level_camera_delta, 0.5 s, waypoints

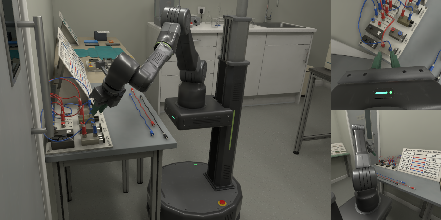R -222 437 1056, -47 80 37, 62 0 79, 23. Base. Camera 590, 1 38 93, 100 -4 0

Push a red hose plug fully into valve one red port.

R496485614486446468500 B500500500
